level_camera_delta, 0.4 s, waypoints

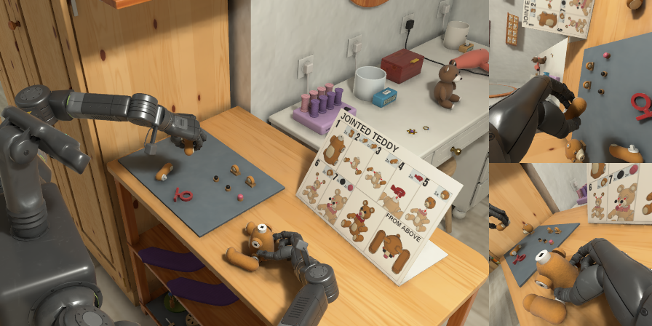R 57 986 937, -81 40 43, 46 -3 89, 31, tips 21 12 125, 15 71 125, 7 45 63, -11 43 56, -22 42 51. L -169 860 1219, -3 86 50, -100 0 -5, 22, tips 15 -27 124, 24 -65 125, 6 -65 125, -10 -43 56, -22 -42 51. Base. Camera 1028, 0 61 80, 100 1 0

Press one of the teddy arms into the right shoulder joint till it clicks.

R500500500500500500485t500527495i503476492m500500501r501501500l500500500 L540499472499537499485t501481494i499509498m500509496r500500500l501501500 B500500500
